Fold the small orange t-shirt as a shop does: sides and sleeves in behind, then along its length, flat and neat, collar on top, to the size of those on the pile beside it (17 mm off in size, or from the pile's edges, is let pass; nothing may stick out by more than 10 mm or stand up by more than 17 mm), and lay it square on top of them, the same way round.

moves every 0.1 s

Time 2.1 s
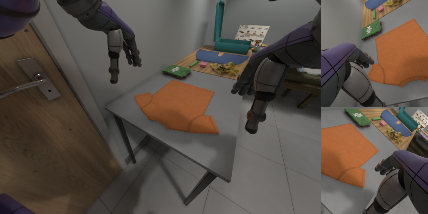C541 R542534292500600500533500595096t515488623i521606624m504606625r487607622e604499244 L477528323500600500467500405096t515512623i521394624m504394625r487393622e401512294 E519541

hold
E490502
E464507
E432514
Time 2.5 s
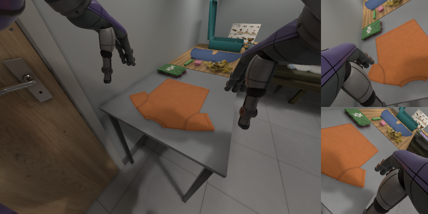C541 R540533294500600500529500596096t515488623i521606624m504606625r487607622e604499248 L473528322500600500471500404096t515512623i521394624m504394625r487393622e398512290 E516541

E406520
E399521
E415518
E446511
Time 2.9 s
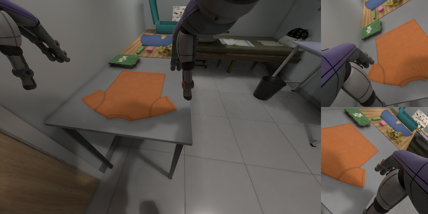C546 R512532305500600500490500599096t515488623i521606624m504606625r487607622e589498287 L440526306500600500510500401096t515512623i521394624m504394625r487393622e383510247 E494546

hold
hold
hold
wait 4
B500499501
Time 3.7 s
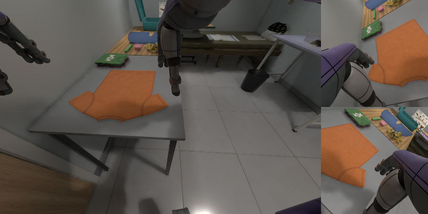C547 R505531306500600500480500598096t515488623i521606624m504606625r487607622e583497296 L433526300500600500520500402096t515512623i521394624m504394625r487393622e382510236 E489547

B500498502
B501496503
B501494504
B501493505
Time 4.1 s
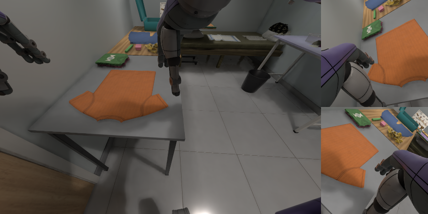C547 R505531306500600500481500598096t515488623i521606624m504606625r487607622e583497295 L433526300500600500520500402096t515512623i521394624m504394625r487393622e382510236 E489547

B501492507
B501490508
B501488509
B502486510
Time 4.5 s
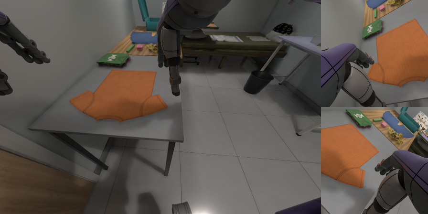C547 R505531306500600500481500598096t515488623i521606624m504606625r487607622e583497296 L433526300500600500520500402096t515512623i521394624m504394625r487393622e382510236 E489547

B502485512
B502484513
B502483513
B503481515
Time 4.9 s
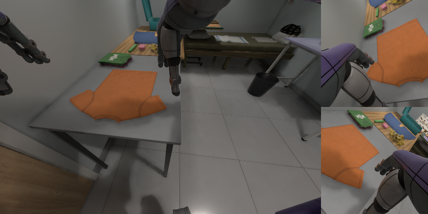C547 R505531306500600500480500598096t515488623i521606624m504606625r487607622e583497296 L433526300500600500520500402096t515512623i521394624m504394625r487393622e382510236 E489547

B503479516
B503478517
B503477518
B503476520
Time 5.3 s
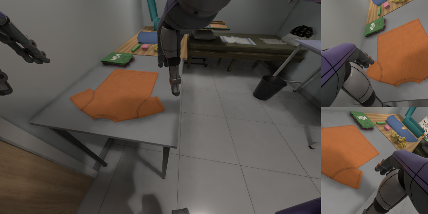C547 R505531306500600500481500598096t515488623i521606624m504606625r487607622e583497296 L433526300500600500520500402096t515512623i521394624m504394625r487393622e382510236 E489547

B503475520
B504473521
B504472521
B504471523
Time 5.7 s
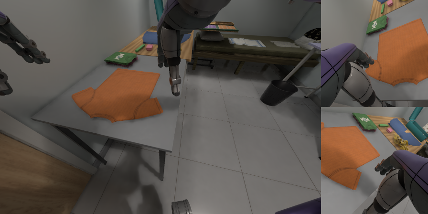C547 R505531306500600500481500598096t515488623i521606624m504606625r487607622e584497297 L433526300500600500520500402096t515512623i521394624m504394625r487393622e383510236 E489547

B504470523
B504469524
B505468525
B505466527
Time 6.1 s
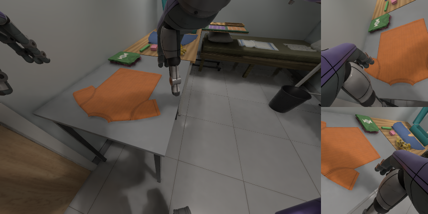C547 R505531306500600500481500598096t515488623i521606624m504606625r487607622e583497296 L433526300500600500520500402096t515512623i521394624m504394625r487393622e382510236 E489547

B505465527
B505466527
B505465527
B505464528
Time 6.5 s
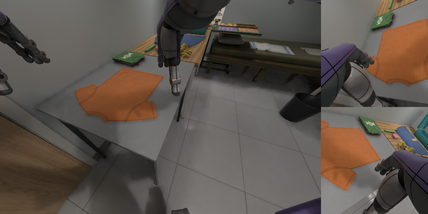C547 R505531306500600500480500598096t515488623i521606624m504606625r487607622e584497297 L433526300500600500520500402096t515512623i521394624m504394625r487393622e383510236 E489547

B505463529
B505462530
B506461531
B506460531
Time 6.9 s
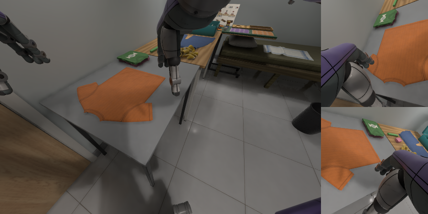C547 R505531306500600500481500598096t515488623i521606624m504606625r487607622e583497296 L433526300500600500520500402096t515512623i521394624m504394625r487393622e382510236 E489547

B506461531
B506461531
B506460532
B506458532
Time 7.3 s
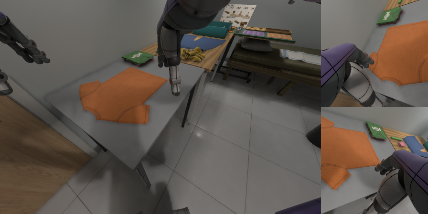C547 R505531306500600500480500598096t515488623i521606624m504606625r487607622e583497296 L433526300500600500520500402096t515512623i521394624m504394625r487393622e382510236 E489547

B506458532
B506459532
B506460532
B506459532
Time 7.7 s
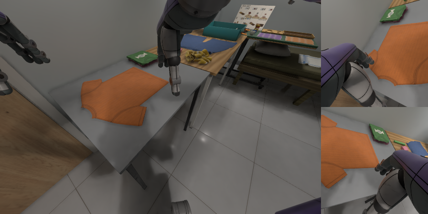C547 R505531306500600500480500598096t515488623i521606624m504606625r487607622e583497296 L433526300500600500520500402096t515512623i521394624m504394625r487393622e382510236 E489547

B506459532
B506459533
B506459532
B506459531
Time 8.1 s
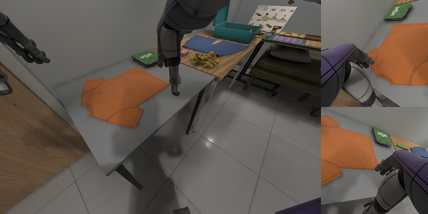C547 R505531306500600500480500598096t515488623i521606624m504606625r487607622e584497297 L433526300500600500520500402096t515512623i521394624m504394625r487393622e383510235 E489547

B506459532
B506459532
B506459532
B506461531
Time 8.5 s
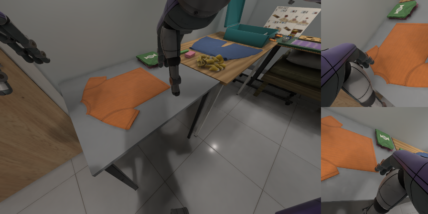C547 R505531306500600500480500598096t515488623i521606624m504606625r487607622e584497297 L433526300500600500520500402096t515512623i521394624m504394625r487393622e383510235 E489547

B506460532
B506461531
B505461530
B505462530
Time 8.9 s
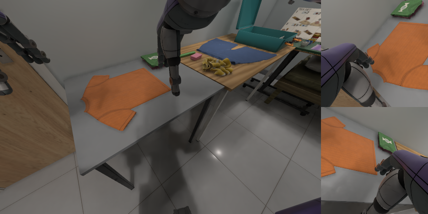C547 R505531306500600500481500598096t515488623i521606624m504606625r487607622e583497295 L433526300500600500520500402096t515512623i521394624m504394625r487393622e382510236 E489547

B505463529
B506463529
B506464528
B505465527
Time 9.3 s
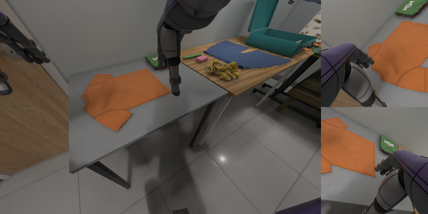C547 R505531306500600500480500598096t515488623i521606624m504606625r487607622e583497295 L433526300500600500520500402096t515512623i521394624m504394625r487393622e382510236 E489547

B504466527
B504467526
B505467525
B505469524
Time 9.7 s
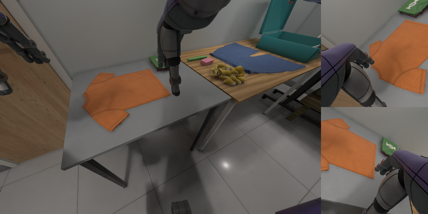C547 R505531306500600500481500598096t515488623i521606624m504606625r487607622e583497296 L433526300500600500520500402096t515512623i521394624m504394625r487393622e382510236 E489547

B504470524
B504471523
B504473521
B504474520
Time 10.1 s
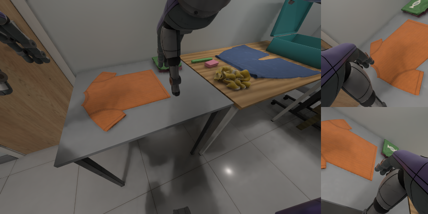C547 R505531306500600500480500598096t515488623i521606624m504606625r487607622e584497297 L433526300500600500520500402096t515512623i521394624m504394625r487393622e383510236 E489547

B503475520
B503475519
B503477518
B503478517
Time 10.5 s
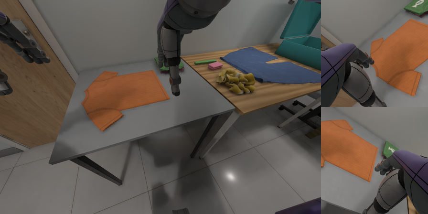C547 R505531306500600500480500598096t515488623i521606624m504606625r487607622e583497296 L433526300500600500520500402096t515512623i521394624m504394625r487393622e382510236 E489547

B503480516
B502482515
B502483513
B502484512
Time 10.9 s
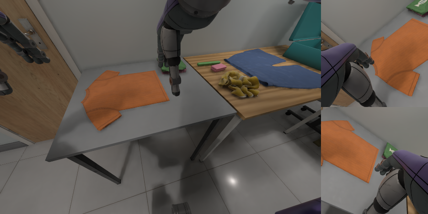C547 R505531306500600500480500598096t515488623i521606624m504606625r487607622e583497296 L433526300500600500520500402096t515512623i521394624m504394625r487393622e382510236 E489547

B502485511
B502487510
B501489509
B501490508
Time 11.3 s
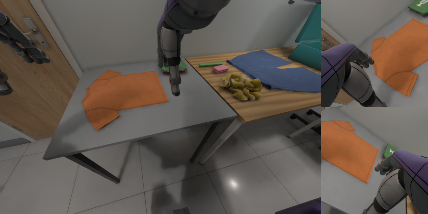C547 R505531306500600500480500598096t515488623i521606624m504606625r487607622e583497295 L433526300500600500520500402096t515512623i521394624m504394625r487393622e382510236 E489547

B501492507
B501493505
B501495504
B500496503
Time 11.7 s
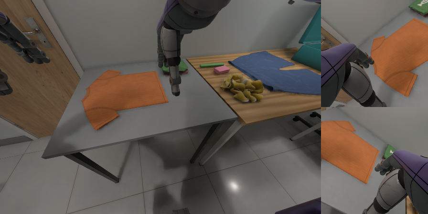C547 R505531306500600500480500598096t515488623i521606624m504606625r487607622e583497295 L433526300500600500520500402096t515512623i521394624m504394625r487393622e382510236 E489547

hold
hold
hold
hold
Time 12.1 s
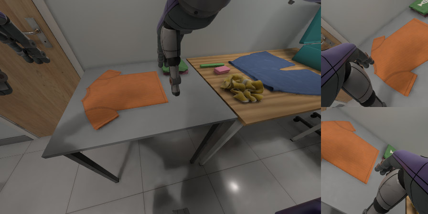C547 R505531306500600500480500598096t515488623i521606624m504606625r487607622e583497296 L433526300500600500520500402096t515512623i521394624m504394625r487393622e382510236 E489547

hold
hold
R500497500e498501502 L500497500
R500491499e496503506 L500491499e501502508
R500483499e494500508 L500483499e502501512
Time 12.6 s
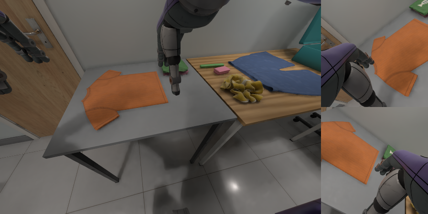C547 R505531306500600500480500598096t515488623i521606624m504606625r487607622e582499297 L433525300500600500520500402096t515512623i521394624m504394625r487393622e382511238 E489547

R500478500e494495506 L500478500e503494512
R500473500501500500500e493491504 L500472500501500500500e505489512
R500475500e494489503 L500475500e505489510
R500478500e496487501 L500478500e504488508
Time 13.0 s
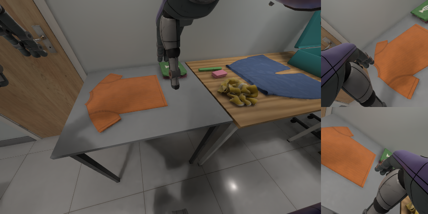C547 R504528308500600501480499598096t515488623i521606624m504606625r487607622e579504301 L433523302500600501520501402096t515512623i521394624m504394625r487393622e383516244 E489547

R500480500e497486500 L500479500e504486506
R500482500e498487500 L500482500e503487504
R500483500e498487500 L500483500e503488504
R500480500e498486500 L500481500e504487505
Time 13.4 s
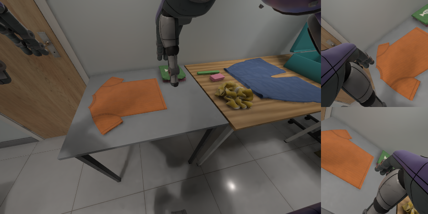C547 R504528310500600501481499598096t515488623i521606624m504606625r487607622e578506303 L432523304500600501520501402096t515512623i521394624m504394625r487393622e384519248 E489547

R500481500e497487500 L500481501e505488506
R500485501499500500500e498489500 L500484501e504490506
R500492501e499494501 L500492501499500500500e503495504
R500498501e499499501 Le503500504
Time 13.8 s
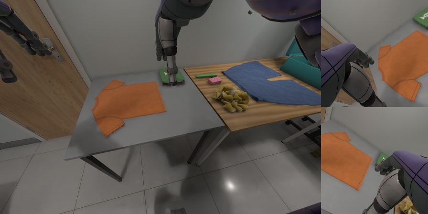C547 R504530312500600500481500598096t515488623i521606624m504606625r487607622e577510305 L432525306500600501520500402096t515512623i521394624m504394625r487393622e386523252 E489547

Re499502501
R500501500 L500501500
hold
hold
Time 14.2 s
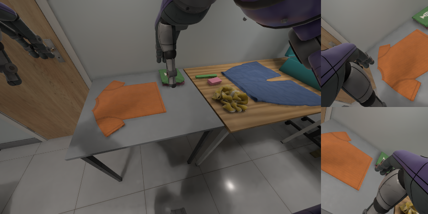C547 R504531312500600500480500598096t515488623i521606624m504606625r487607622e576511305 L432525306500600500520500402096t515512623i521394624m504394625r487393622e386525253 E489547

B503500500
B513498501
B527495502
B542493504
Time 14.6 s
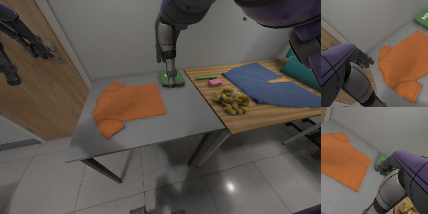C547 R504531312500600501480499598096t515488623i521606624m504606625r487607622e576512307 L432525306500600501520501402096t515512623i521394624m504394625r487393622e386525255 E489547

B552491504
B557491505
B557491505
B551492504
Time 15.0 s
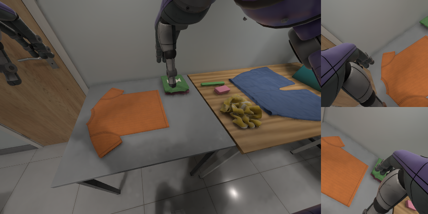C547 R504531312500600500480500598096t515488623i521606624m504606625r487607622e576511305 L432525306500600500520500402096t515512623i521394624m504394625r487393622e386524253 E489547

B541493503
B530495503
B514497502
hold
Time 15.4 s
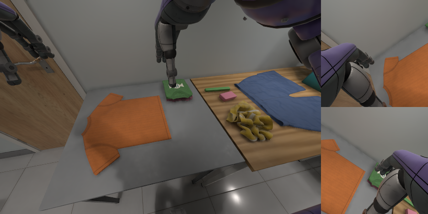C547 R504531312500600500480500598096t515488623i521606624m504606625r487607622e576511304 L432526306500600500520500402096t515512623i521394624m504394625r487393622e386524252 E489547

hold
hold
hold
hold
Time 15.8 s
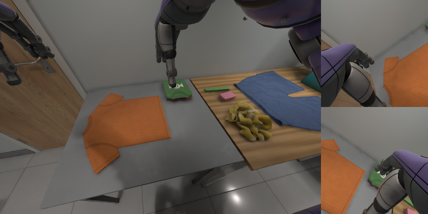C547 R504531312500600500480500598096t515488623i521606624m504606625r487607622e576511305 L432525306500600500520500402096t515512623i521394624m504394625r487393622e386525254 E489547

hold
hold
R500505502t500501500i500499500r500499500 L500506501t500498500i500501500m500501500r500501500e497498494
R500512505t500506502i500497501m500498500r500497500e506501498 L499512504t500493502i500504501m500502500r500503500e495497490
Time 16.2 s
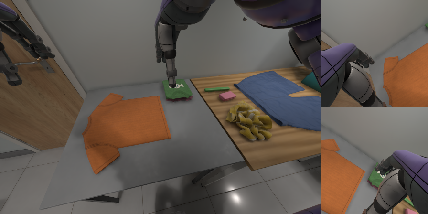C547 R504532312500600500480500598096t515488623i521605624m504606625r487606622e576512305 L432526307500600500520500402096t515511623i521395624m504394625r487393622e385524252 E489547

R500516506t500501501i500499501r500498500e509499496 L499516504t500496501m500503500e494499488
R500516506t500507502i500495501r500496500e510497495 L499517503r500502500e494501488
R500517505t500511502i500493502m500498500e509497495 L499519503m500503500r500502500e495505490
R500519506t500503500i500497500m500495500r500496500e508499496 L499521503t500498500i500503500r500503500e495508491
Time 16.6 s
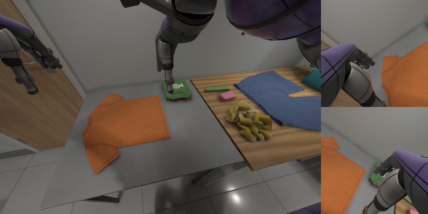C547 R504539315500600500481500598089t515496625i521597627m504604625r488602622e580511303 L431534308500600500520500402095t515507624i521398625m504397625r488397622e383525248 E489547

R500521506i500502499m500495500e506504498 L500523502t500497501i500503501m500501500r500504500
R500521506t500498499i500504498m500495500r500496500 L500523501t500490502i500506501m500502500r500505500
R500523505m500496500 L500525500t500497500i500503500m500505500
R501525505t500504500i500502498m500495500r500495500 L500526500t500494501i500503501m500502501r500504500
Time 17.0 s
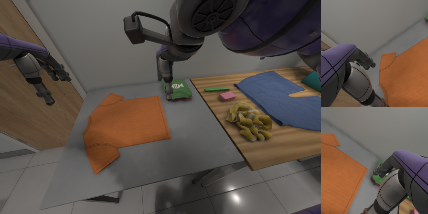C547 R504548317500600500480500598085t515496625i521595627m504598625r488598622e582514303 L431544309500600500520500402083t515500626i521404626m504400625r488402622e381529244 E489547

R501525504t500502500i500503499m500499500r500498500 L500527499t500505498i500499499m500502500r500502500
R501525504t500511501i500501500m500497500r500498500 L500527498t500500499i500502499m500505500r500505500
R500526504t500503500i500501499m500495500r500496500 L500528498i500501499m500504500
R501527504t500503500i500495499r500495500 L501528498t500496500i500504500m500505500r500505500
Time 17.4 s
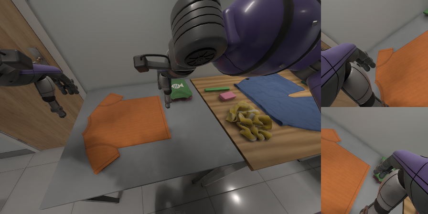C547 R504559319500600500480500598076t515504625i521597627m504594625r488594622e584521303 L431556308500600500520500402081t515501625i521405625m504405625r488407622e380534240 E489547

R501527504t500501499i500492499m500495500r500495500 L500529497t500496500i500505500m500505500r500504500
R501527503i500491499m500495500r500495500 L501530495t500496500r500505500
R501527502t500503500i500496500m500495500r500495500 L501530495t500496500i500504500m500505500r500504500
R501528502t500504500i500495500m500495500r500495500 L501529495t500496500i500505500m500505500r500505500
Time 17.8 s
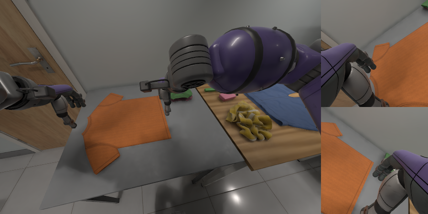C547 R504571321500600500480500598067t515505624i521588625m504587625r488587622e585528303 L432569307500600500520500402071t515496625i521411625m504410626r488413621e379538235 E489547

R502528502t500505500i500495500m500495500r500495500 L501529494t500496500i500505500m500505500r500504500
R502527502m500495500r500495500 L501528493t500496500i500505500m500505500r500505500e498503490
R502527501t500504500i500495500m500495500r500496500 L501529492t500496500i500505500m500505500r500504500
R501526500t500504500i500495500m500495500r500495500 L502528492t500496500i500505500m500505500r500505500
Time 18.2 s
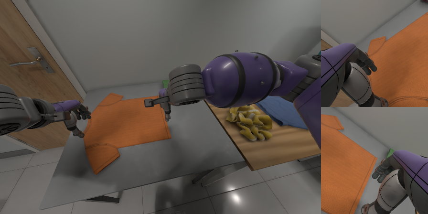C547 R505583321500600500480500598056t515510624i521582625m504581625r488581622e586534302 L432581304500600500520500402059t515492625i521417625m504417626r488418621e378540231 E489547

R501525500t500504500i500495500m500496500e501510498 L502528492t500496500i500505500m500505500
R501525500t500504500i500495500m500495500r500495500 L502527492t500496500i500505500m500505500r500505500
R502523499t500504500i500496500 L501525491t500496500i500504500m500505500
R502523498t500504500i500495500m500496500r500495500 L502524490t500496500i500505500m500505500r500504500
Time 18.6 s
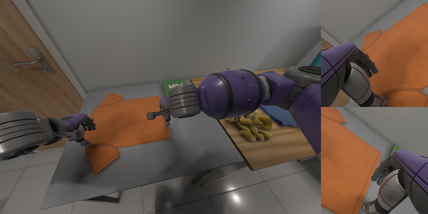C547 R505593321500600500480500598047t515515624i521577625m504576625r488577622e586540302 L433592301500600500520500402050t515487625i521423625m504422626r488423622e378544228 E489547

R502521499t500504500r500497500 L502523490t500496500
R501520499t500504500i500496500m500497500r500496500 L502522491t500495500i500504500m500504500r500503500
R501519498t500504500 L501520491t500495500m500502500
R501517497t500505500i500497500m500497500r500497500 L501518491t500495500i500503500m500503500r500503500
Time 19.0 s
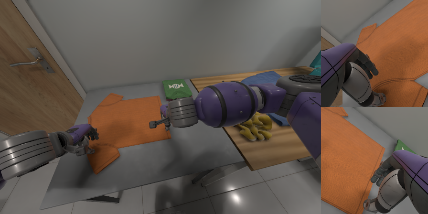C547 R506603321500600500480500598037t515520624i521571625m504572625r488571622e587544301 L434603296500600500520500402038t515481625i521428625m504428626r488427622e379547225 E489547

R502515496t500502500i500499500m500499500 L502516491t500498500m500501500
R502513496t500508498i500495499m500497499 L502514491t500492498i500505499m500504499
R501507498t500502500i500499500m500499500 L501508495t499498500i501500500m500501500
Rt500504500i500498500m500499500 Li500499500
